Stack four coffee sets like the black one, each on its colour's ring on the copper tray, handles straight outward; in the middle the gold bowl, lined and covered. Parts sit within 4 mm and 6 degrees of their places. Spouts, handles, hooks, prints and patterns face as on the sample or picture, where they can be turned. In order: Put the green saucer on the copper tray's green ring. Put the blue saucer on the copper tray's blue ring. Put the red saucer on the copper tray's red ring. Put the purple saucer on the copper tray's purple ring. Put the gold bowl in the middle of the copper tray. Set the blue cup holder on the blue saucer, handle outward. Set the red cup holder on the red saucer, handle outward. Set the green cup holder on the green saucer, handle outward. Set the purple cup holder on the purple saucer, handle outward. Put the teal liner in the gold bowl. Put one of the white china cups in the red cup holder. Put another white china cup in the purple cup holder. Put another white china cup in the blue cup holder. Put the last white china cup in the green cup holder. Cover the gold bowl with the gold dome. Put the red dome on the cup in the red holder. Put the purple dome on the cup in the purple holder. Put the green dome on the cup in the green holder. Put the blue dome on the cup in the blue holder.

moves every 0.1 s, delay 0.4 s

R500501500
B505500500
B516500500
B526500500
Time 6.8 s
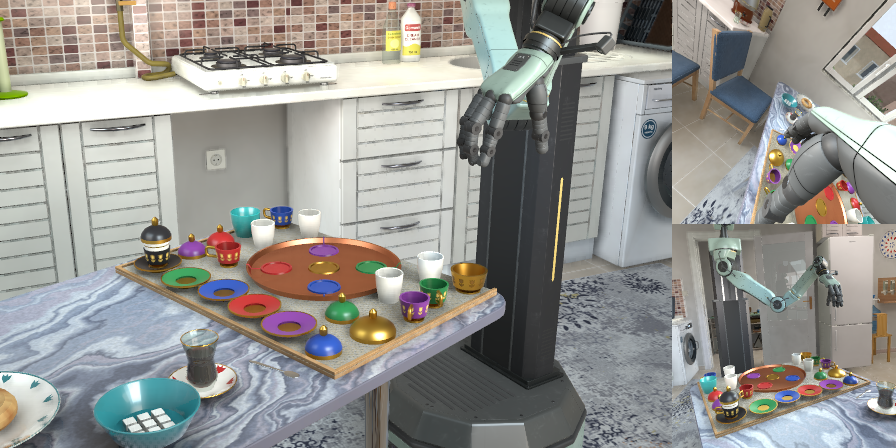C519 R576585587500600500416500446115t519487648i527625649m505626650r484626645e593585672

B528500500
B520500500
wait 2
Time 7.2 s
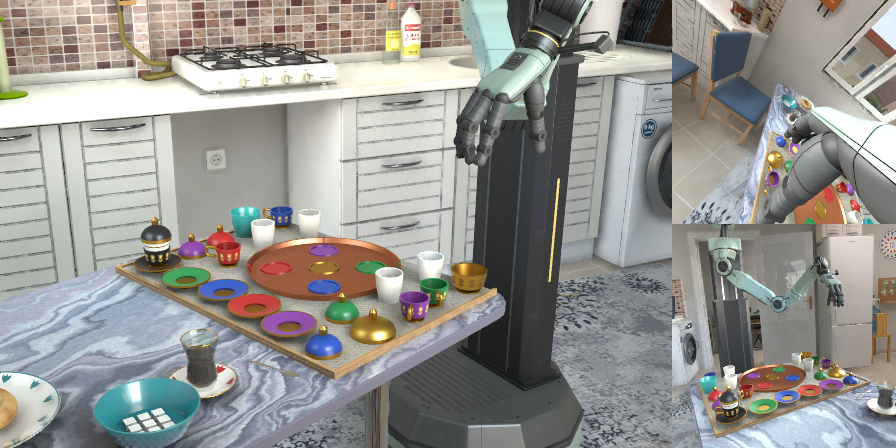C519 R572585584500600500416499446115t519487648i527625649m505626650r484626645e588585669

hold
hold
hold
hold
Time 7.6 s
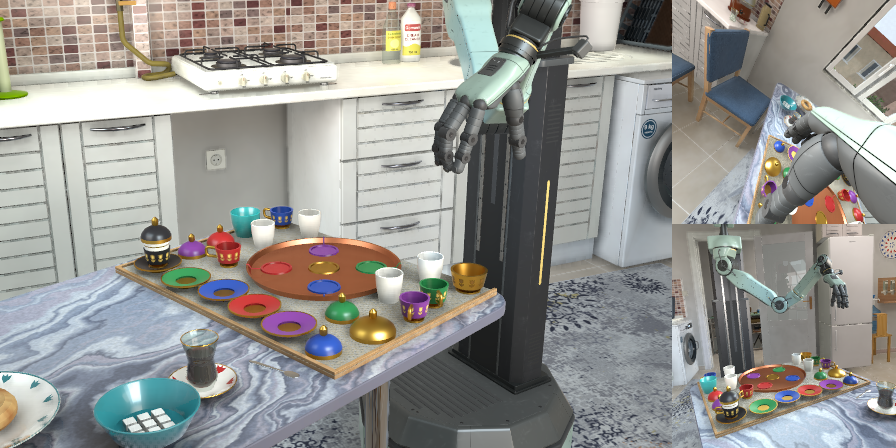C519 R567585581500600500416500446115t519487648i527625649m505626650r484626645e583585666

hold
hold
hold
hold
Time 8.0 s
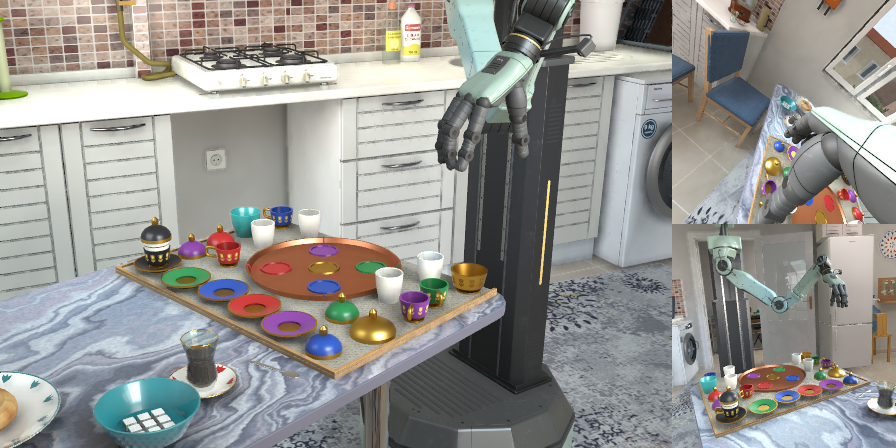C519 R567586580500600500416500446115t519487648i527625649m505626650r484626645e584585666

hold
Ri501500500r500492501
Ri502500500m501500500r500462497
Ri503500500m502500500r502428468
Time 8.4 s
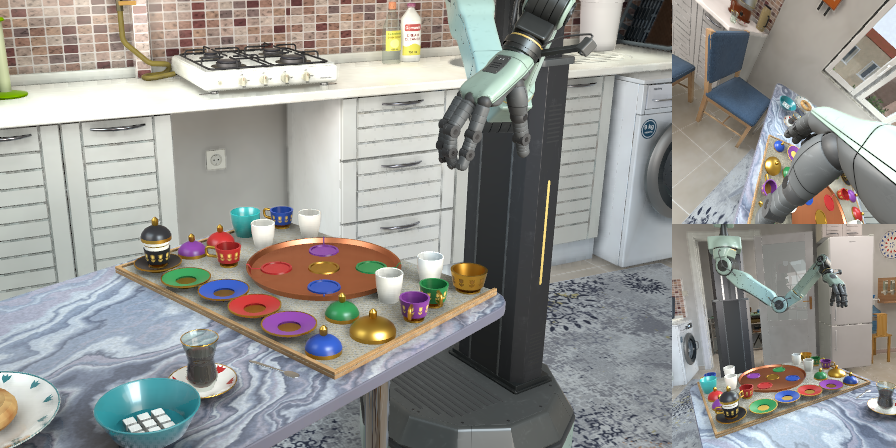C519 R567585581500600500416500446115t519487648i527625649m505626650r484626645e584585666

Rm503500500r502435444
Rr504463440
Rr502491463
hold
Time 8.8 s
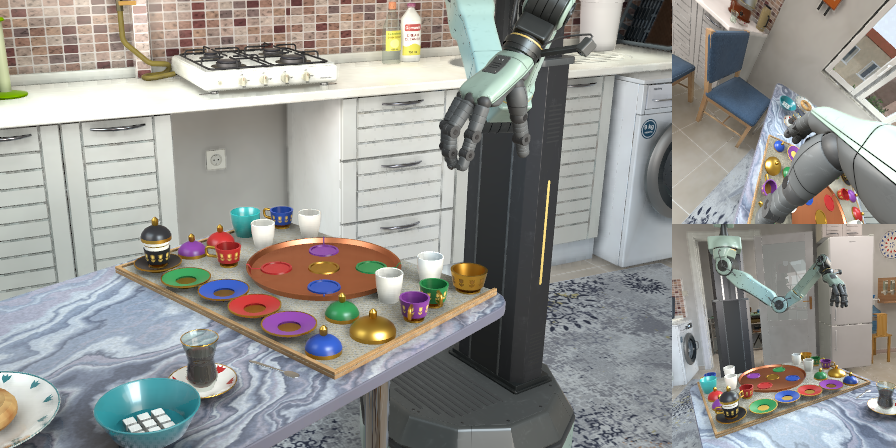C519 R567585581500600500416500446115t519487648i529625649m506626650r483585641e584585666

Rr500500496
R496503502t500503501i500494501m500497500
R489506505t500505501i500493501m500495500
R479511508500499500500m500495500
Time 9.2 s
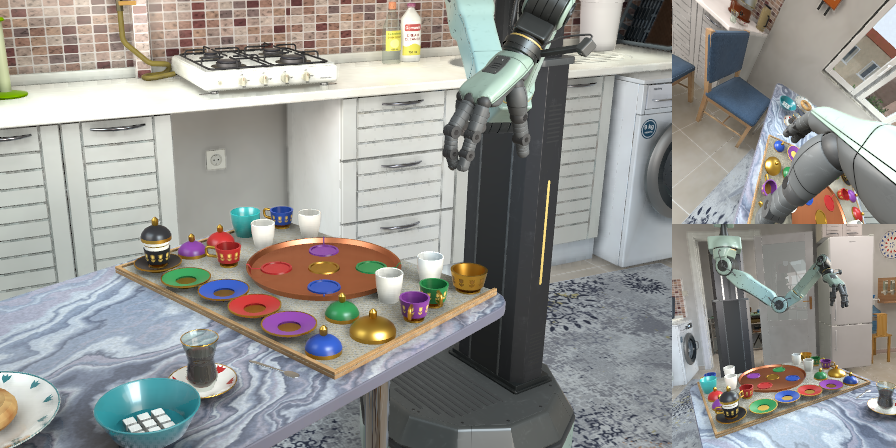C519 R567585581500600500416500446115t519487647i530625649m508626650r487548581e584585666

R468516512500498500500t500504501m500495500
R459519516t500504501m500499500
R455521518500499500500t500510502i500496501m500496501r500500498
R453522519500499500500t500501500i500501500m500499500r500499500
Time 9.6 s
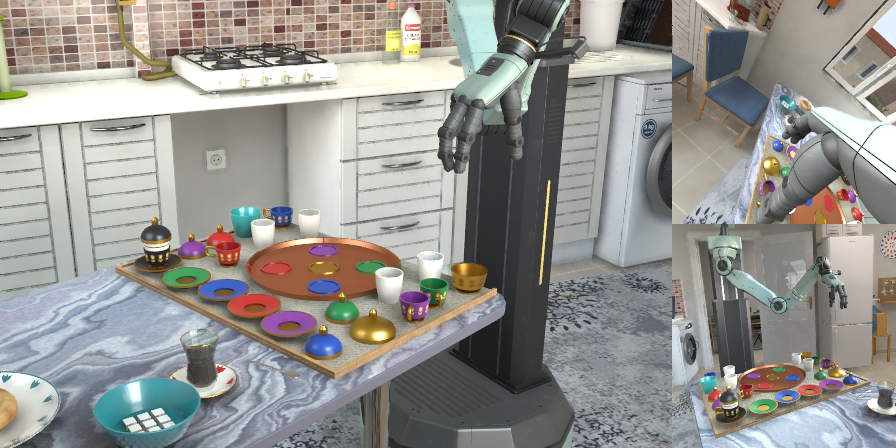C519 R562588583500600500416500446109t520491649i530618650m508621650r487548580e581588668

R453523519500499500500t500503500i500498500m500497500r500500499
R453523519500498501500t500507501i500496501m500495500r500500497
R453523519t500497499i500501500m500501500r500500501
R454523518500499500500m500502500
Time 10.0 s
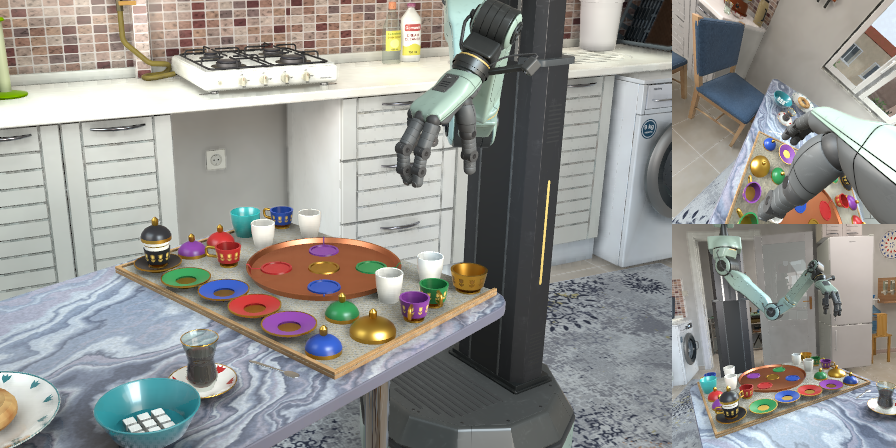C519 R543596590500600500417500444099t520498650i530616651m508618650r487548579e570596676

R454522518500499500500
R453522519t500497499i500501499
R453523519499499501500
R453523519499498501500
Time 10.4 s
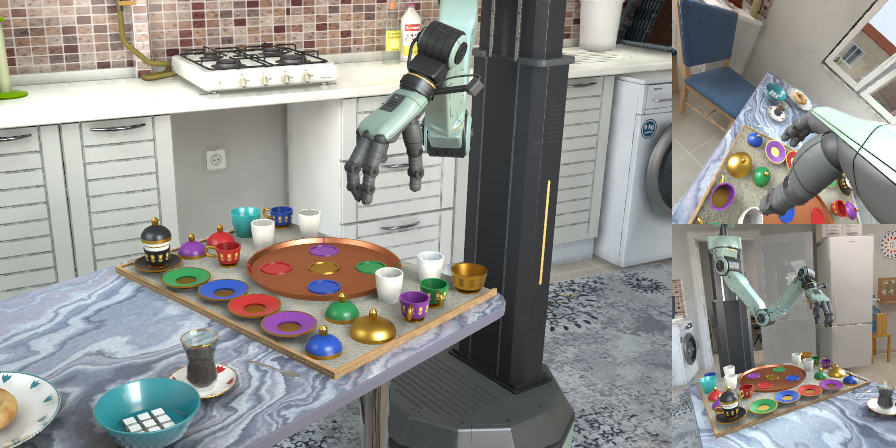C519 R522606598500600500419500442101t519497649i530617651m508617650r487548579e560603685

R453523519
R453522519500499500500
R454523518
R453523518500499501500
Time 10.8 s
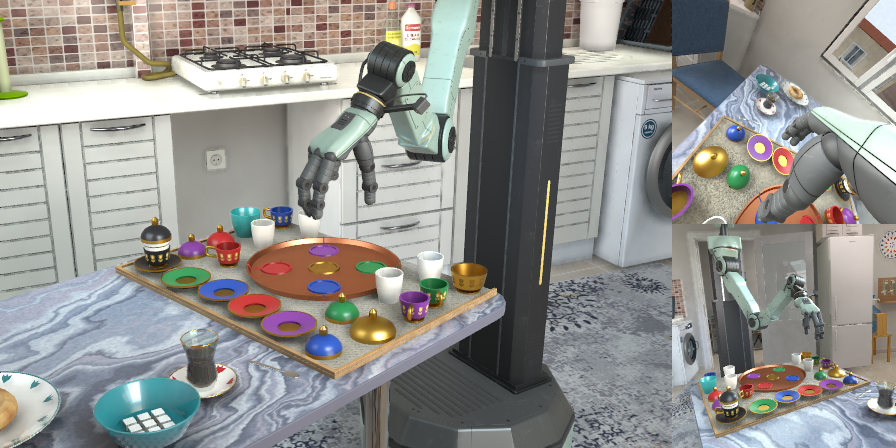C519 R501616607500600500420499440104t519494648i530618650m508618650r487548580e552607694

R453523518499498501500
R454522518
R454522519500499501500
R453522518500499501500
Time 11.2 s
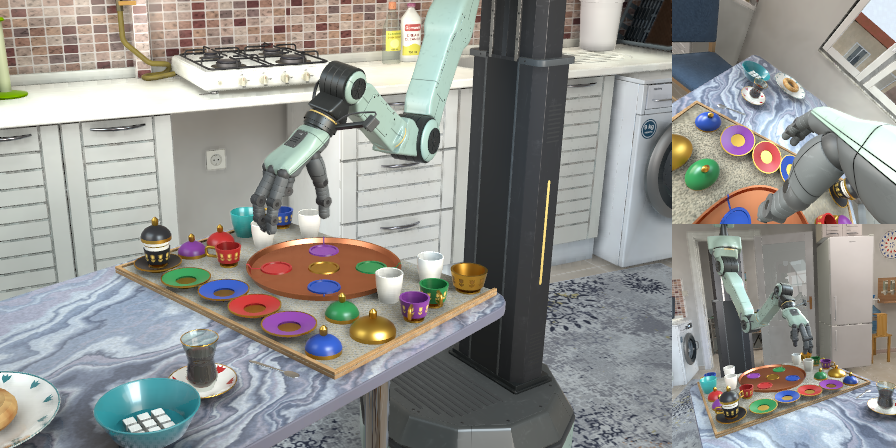C519 R480626615500600500421500439105t519494648i530618650m508618650r487548580e544608701

R453523518499499501500
R454524518499499501500
R453523518500499501500
R455522517500499501500
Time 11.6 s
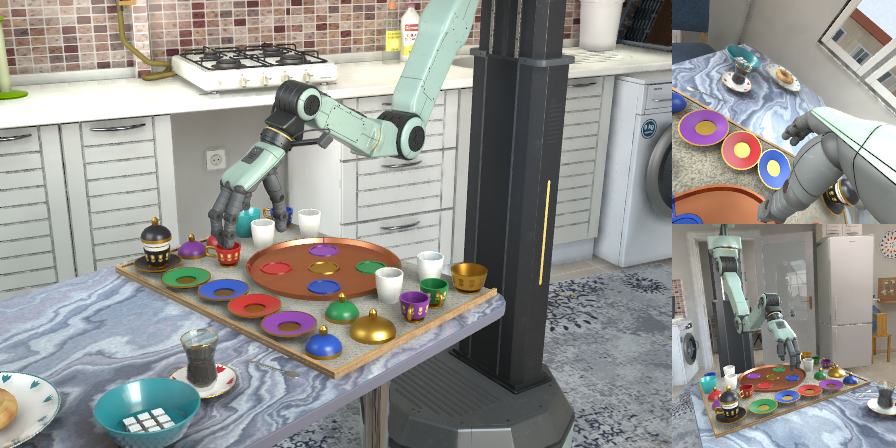C519 R459635623500600500423500437105t519494648i530618650m508618650r487548580e536607705

R461521515499499501500
R470519512499499501500
R480514507500499501500
R490509503500499501500
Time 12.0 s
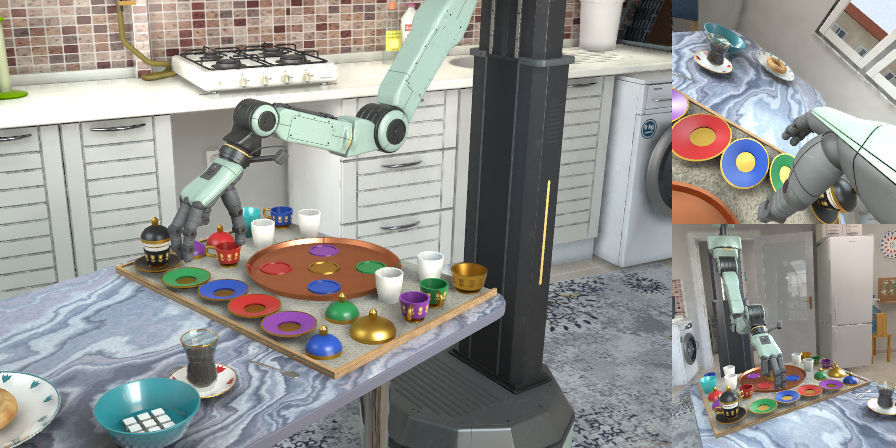C519 R439645631500600500424500435105t519494648i530618650m508618650r487548580e526603707

R496504501
hold
hold
hold
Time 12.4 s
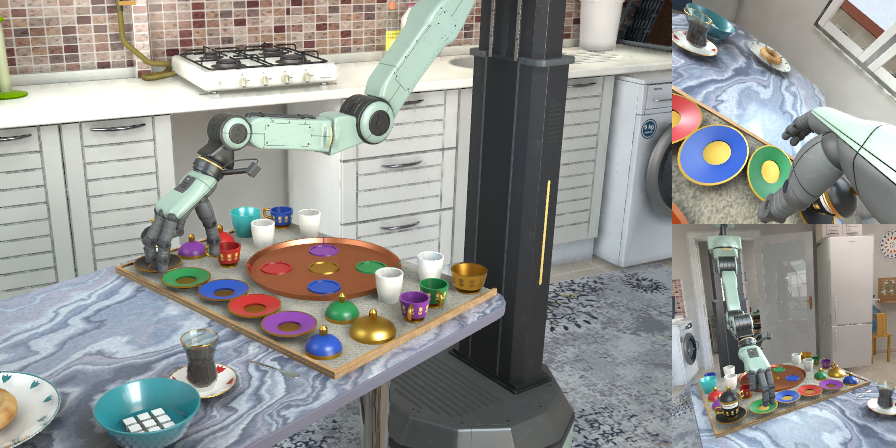C519 R429652635499600499425499434105t519494648i530618650m508618650r487548580e520599708

hold
hold
R500502499
hold
R500502500
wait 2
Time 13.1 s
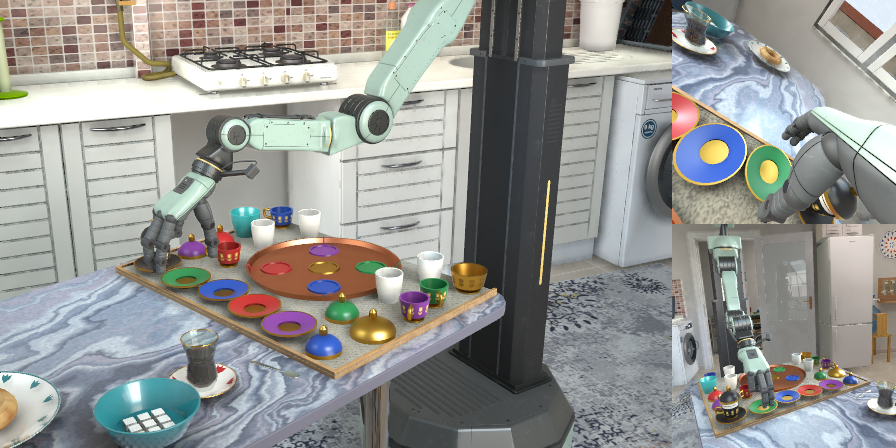C519 R429652635499600499425498434105t519494648i530618650m508618650r487548580e520599708

R500509499
R500517499
R500518500
R501515501t500502500i500498500m500499500
R504510504t500504501r500500499
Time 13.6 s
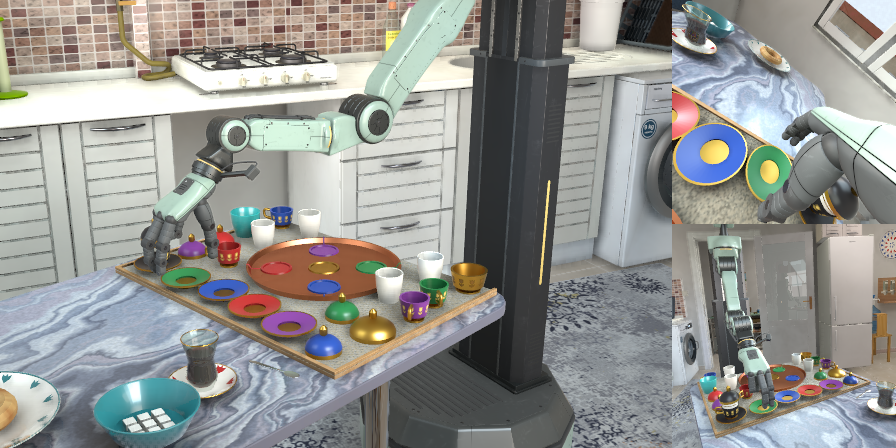C519 R429652635499600499425498434105t519494648i530618650m508618650r487548580e520599708

R506505505t500508501i500496501m500497500r500501497
R505502505t500501500i500499500m500501500r500501500
R504502504t500500499i500498500m500499500r500500501
R502504502t500501500i500496500m500496500
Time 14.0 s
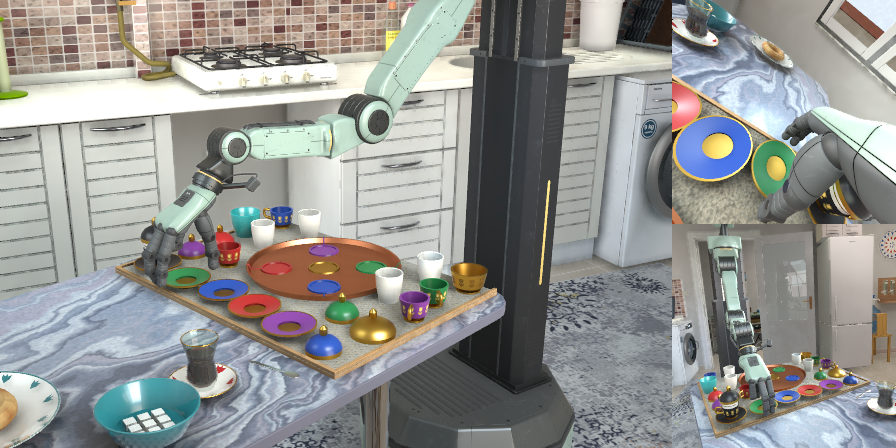C519 R430659635499600499425499434103t519495648i530617650m508618650r487548580e520600709

Rt500504500m500492500
R500502500t500506500i500495500m500490500
Rt500499500i500501500m500495500
Rt500502500i501500500m500500499
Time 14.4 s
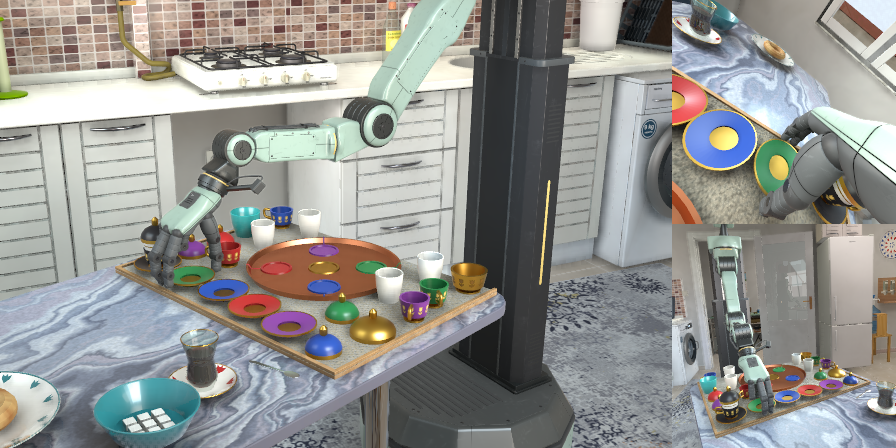C519 R432660637499600499425498434098t520498649i530614650m508617650r487548580e523602710

Rt500507501i500499500m500499500r500500498
R500500500t500513501i500495500m500498500r500500496
R500497500t500511501m500496500
R500491500t500511501i500495501m500493500r500500496
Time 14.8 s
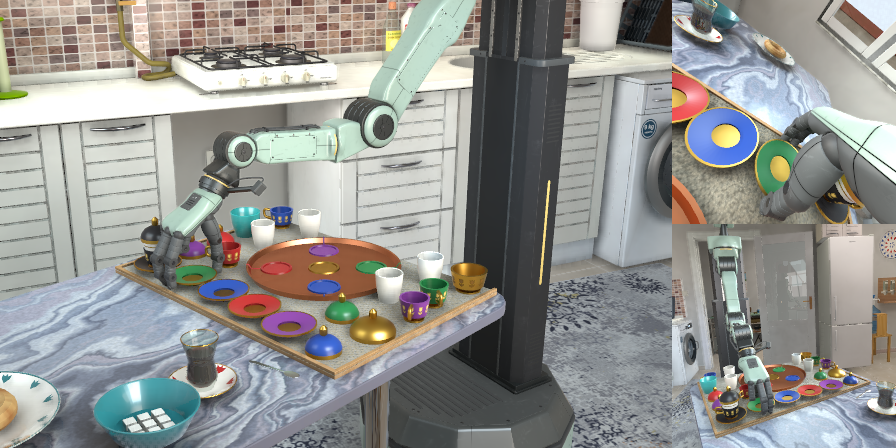C519 R432661637499600499425498434093t520499648i530611650m508610650r487548580e523602710

R499486499r500500497
R499485500i499494501r500500497
R500487500i499495500r500500497
R500494500
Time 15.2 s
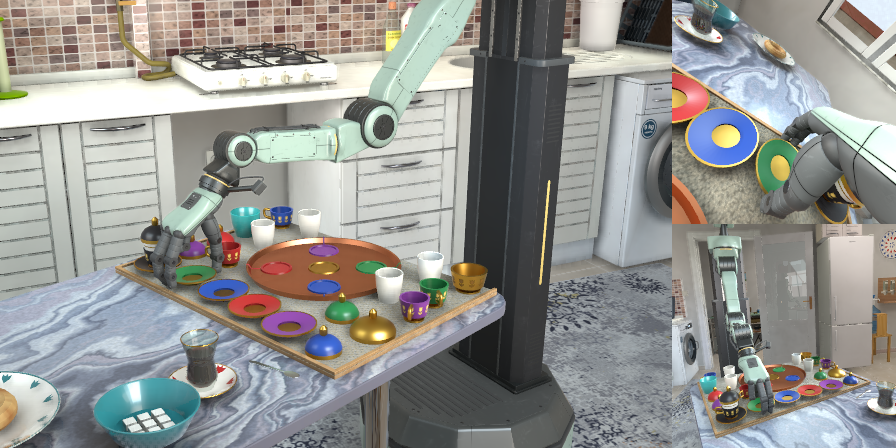C519 R432660637499600499425499434090t520502649i531611650m508612650r487548576e523602711

Rr500501497
R500501500
Rr500501497
R501500500
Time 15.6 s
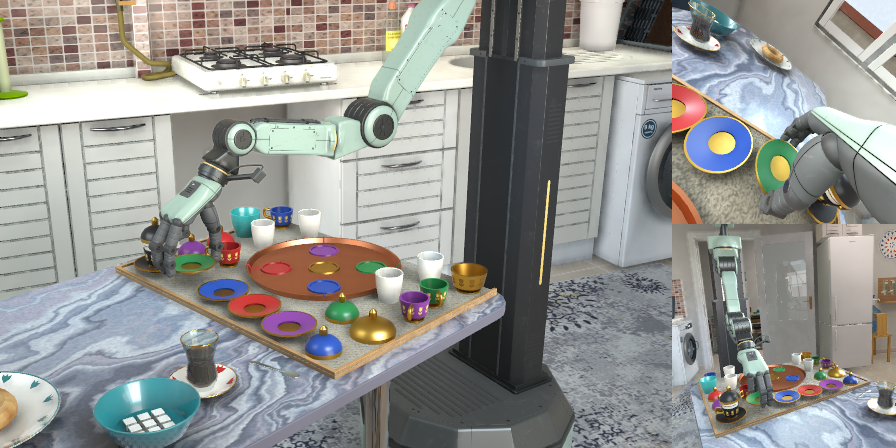C519 R432653637499600499425498434090t520501649i531610650m508611650r487548572e522602710

R504494501500498500500r500501498
R510488502500496500500
R523487504500495500500
R536491506501494500500r500502499
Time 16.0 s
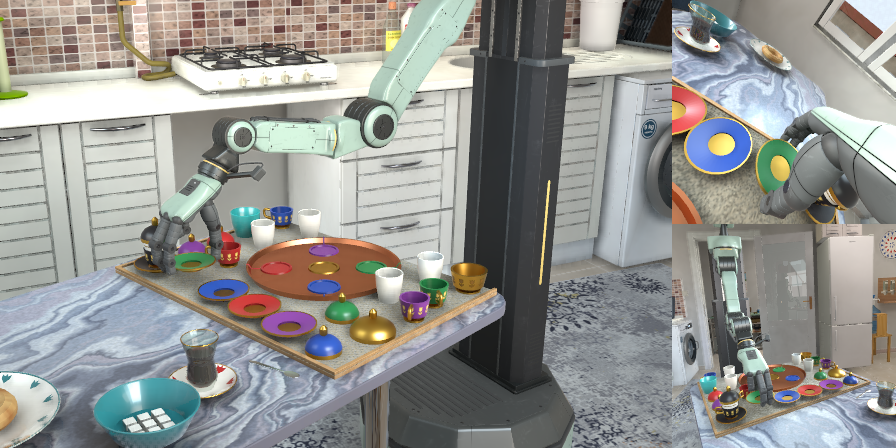C519 R432653637499600499425498434090t520501649i531610650m508611650r487549569e523602710

R544496507501494500500
R548499507500494499500
R550503508500494499500
R550504509501494499500
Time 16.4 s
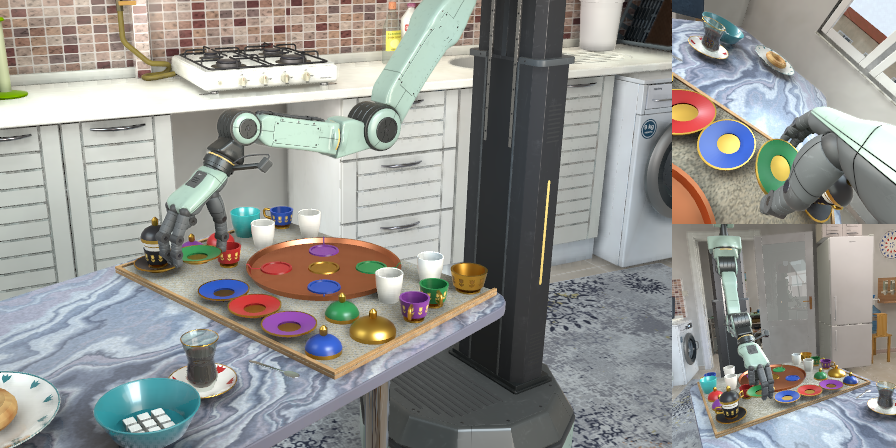C519 R439648638499600499429498430090t520501649i531610650m508611650r487550568e529608714

R550504508501493499500
R549505508500493499500
R550506508500494499500
R550506508501494499500
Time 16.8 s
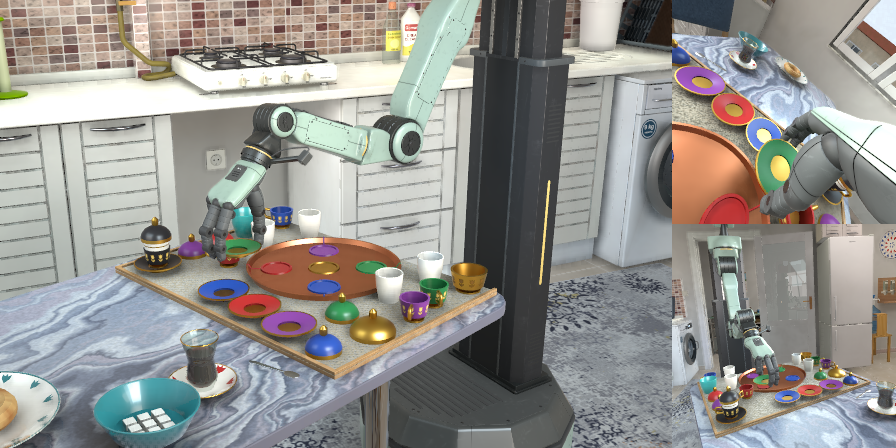C519 R460648642498600499436498423090t520501649i531610650m508611650r487552567e544617721

R550506508501494499500
R550507508500493499500
R549507508500493499500
R549507508500494499500
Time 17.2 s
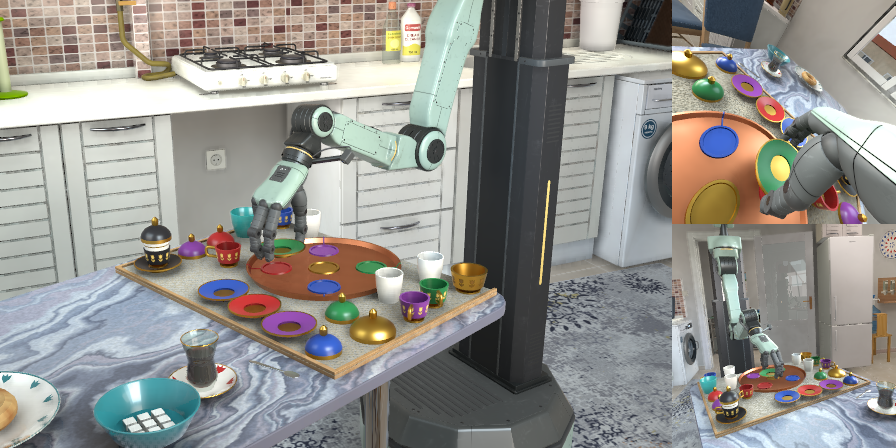C519 R482649646498600499443498418090t520501649i531610650m508611650r487552567e558622730

R547508508500494499500
R543509507500494499500
R534510505501495499500
R523511504501496499500
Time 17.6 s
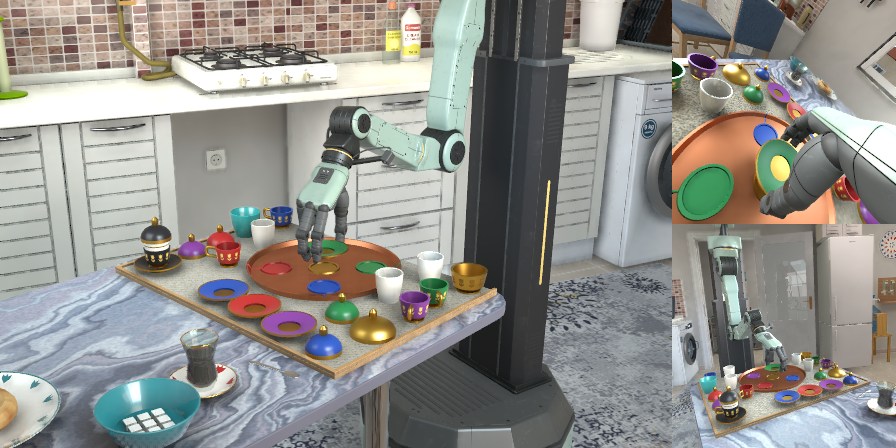C519 R504651649498600499452498413090t520501649i531610650m508611650r487552567e570625741

R512512502
R504513501500499500500t500508501i500497501m500496500
R500511500t500503500i500499500m500499500
R499507500t500499500i500501500m500501500
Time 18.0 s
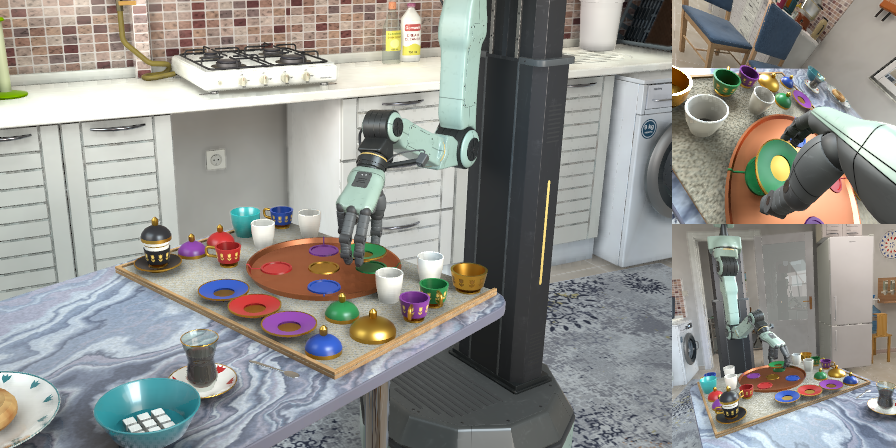C519 R521655652498600500459499409090t520501649i531610650m508611650r487552567e577625750

hold
Rt500499500i500501500m500501500
Ri500501500m500501500
Rt500497500i500503500m500503500
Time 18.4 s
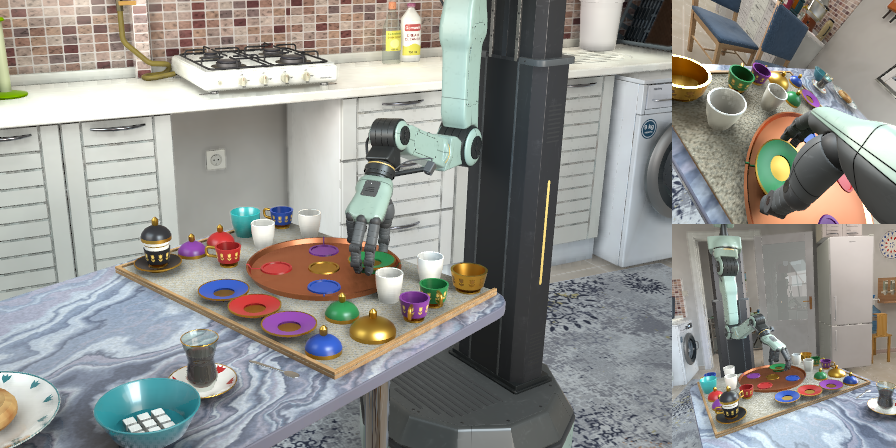C519 R523659653498600500460499408091t520501649i531611650m508612650r487552567e578625751

Rt500496500i500504500m500504500
Rt500497500i500504500r500499502
Rr500497507
R500500499r500497508
R500497499r500497508
R500490500r500499506
R498484499499501499500t500499500i500501500m500502500r500500504
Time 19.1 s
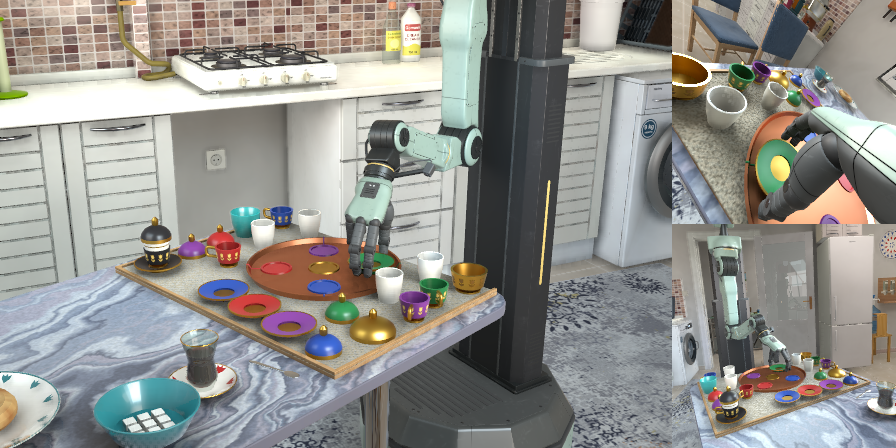C519 R523660653498600500460499408101t519496649i531617650m508616650r487551569e578625751

R486485494499505499500
R472489488500510500500t500499500m500501500r500500501
R460494482501515500500r500500501
R453497478500517500500
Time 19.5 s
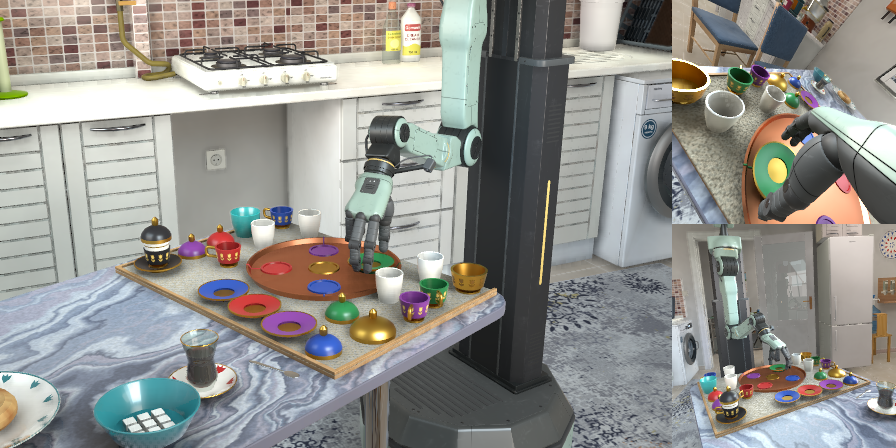C519 R522655652499600499459499409102t519496649i531617650m508617650r487548578e578625750

R451498477500518500500
R451498478500519500500
R451498478500519501500
R451499478500519501500
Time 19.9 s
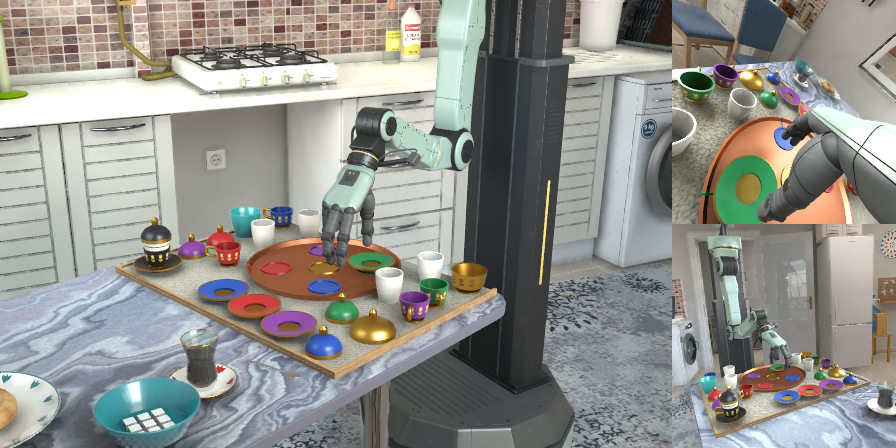C519 R506651645499600499442499419104t519495649i531618650m508618650r487548580e569624738

R451500477499519501500
R450500477499518501500
R451500478500518501500
R452500478500519502500
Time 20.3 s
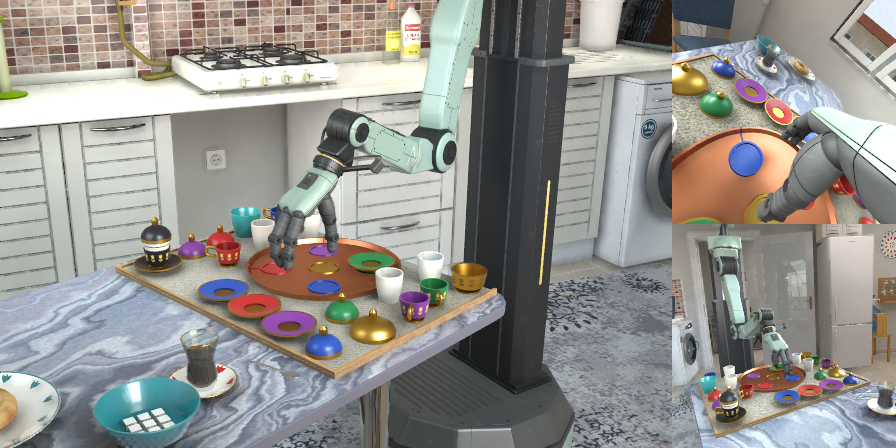C519 R485650635500600500421500439104t519495649i531618650m508618650r487548580e556620722

R456502480500519502500
R463503483500518501500
R473505488499515501500
R484506492499512502500
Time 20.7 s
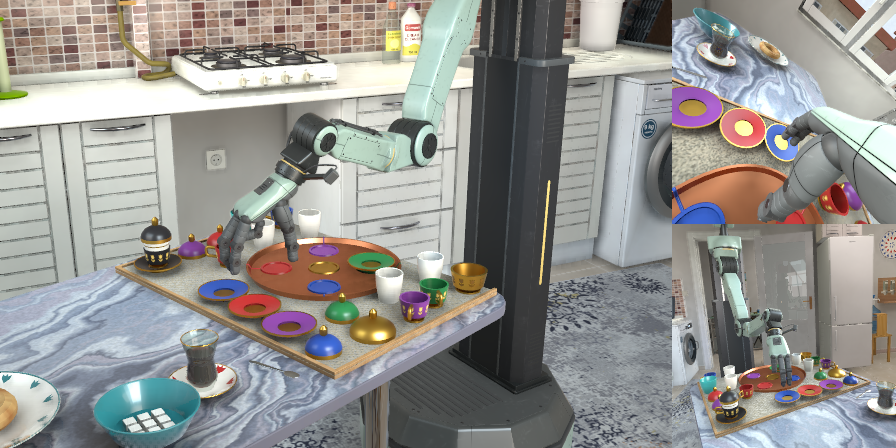C519 R463650625500600500407500463104t519495649i531618650m508618650r487548580e542611706

R493505497500508501500
R499503499
hold
hold
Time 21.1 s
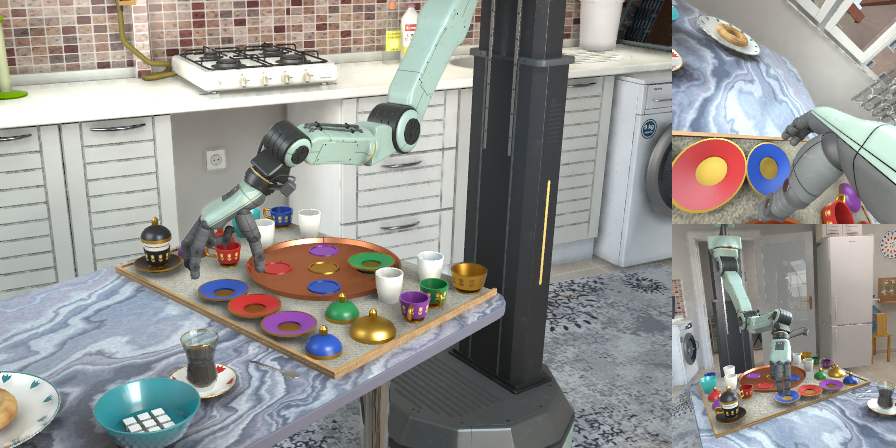C519 R450651620499600500401499486104t519495649i531618650m508618650r487548580e534601695

R500510500
R499519499
R499521499
R500517500t500501500i500498500m500499500
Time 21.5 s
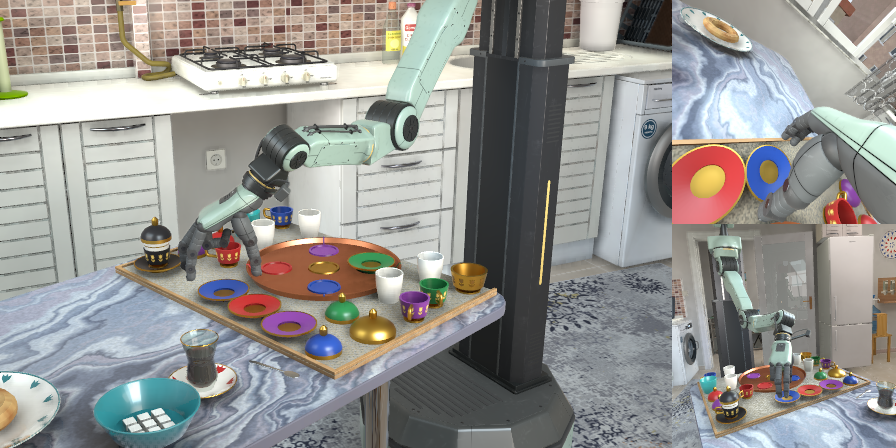C519 R450652620499600500401499489104t519495649i531618650m508618650r487548580e534600695

R500511501t500505500i500495500m500495500
R500506500t500508500i500492500m500492500
Rt500510500i500490500m500489500
R500502500t500502500i500499500m500499500
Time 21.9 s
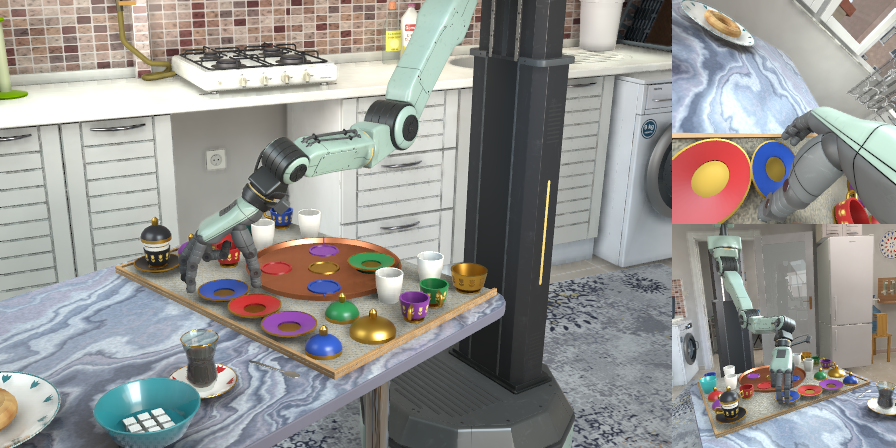C519 R450659619499600500401499489104t519495649i531617650m508618650r487548580e533600694

Rt500506501i499499500m500499500r500500497
R500501500t500511502i499498501m500498500r500500496
R500500500
R500497500t500510501i500494501m500495500r500500496
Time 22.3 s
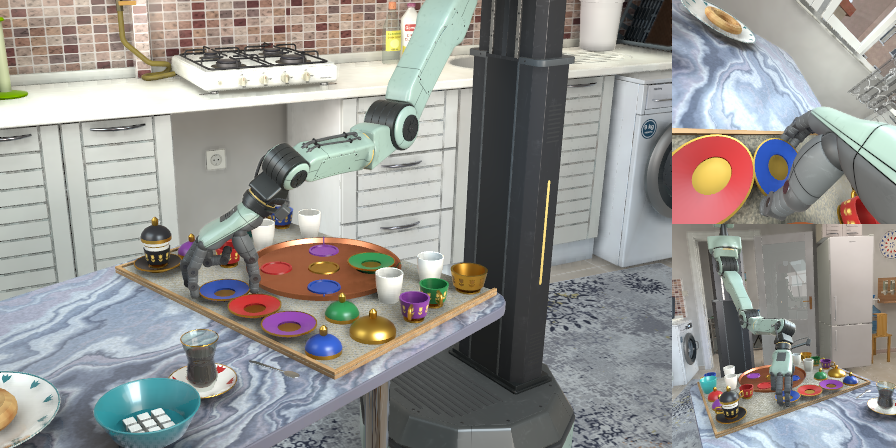C519 R450661619499600500401499489092t519499648i531610650m508611650r487548580e533600694

R500492500m500494500
R500486500r500500497
R500485500r500501497
R500488500
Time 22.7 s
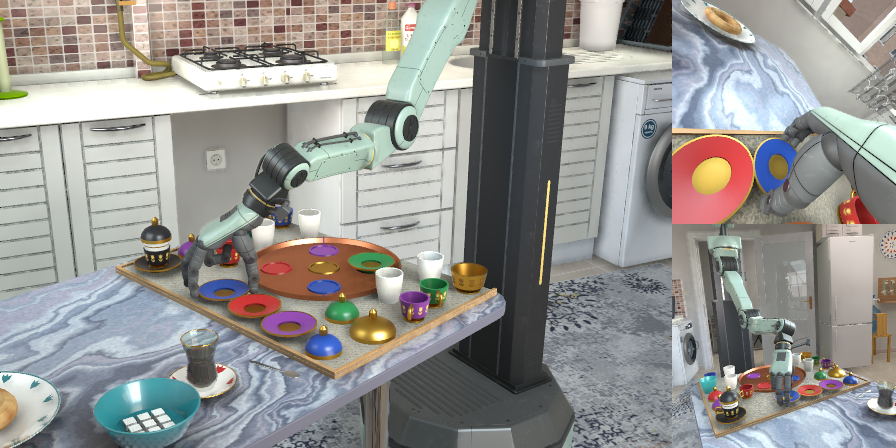C519 R450660619499600500401499489091t519502650i531612650m508612650r487549575e534600695

R500494499r500501497
hold
R500500500r500501497
hold
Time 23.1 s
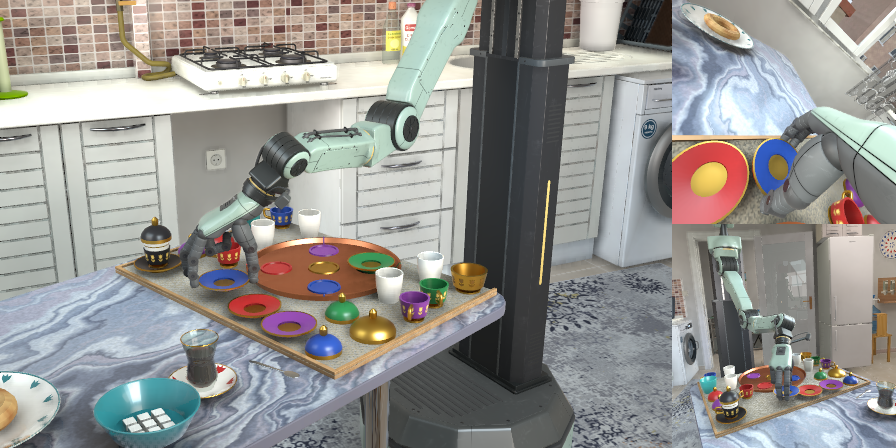C519 R450654620499600500401499489091t519501649i531611650m508612650r487549571e534600695

R501501500
R508501501500499500500r500501499
R517501503
R528500505500498501500
